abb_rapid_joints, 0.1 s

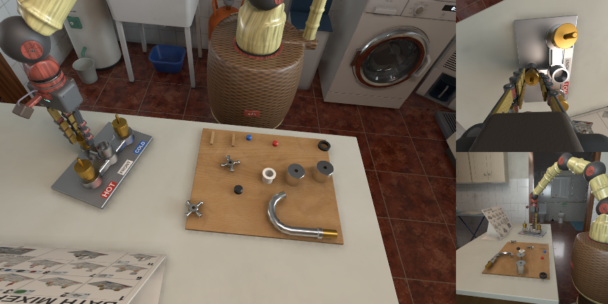R joints 46 28 27 74 1 52 153, 492 -477 100, 0 1 -100, 33 94 1, 30. Torso joints 205. Camera 952 -96 686, -60 1 -80, -5 100 5
MoveAbsJ [46.2,28.2,26.9,73.6,0.5,51.6,152.9], vmax, fine, tool0;
g_MoveTo 29.8;
Set_torso [204.9];

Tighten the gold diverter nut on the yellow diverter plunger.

MoveAbsJ [46.4,28.3,26.8,73.5,0.7,51.8,167.6], vmax, fine, tool0;
g_MoveTo 44.8;
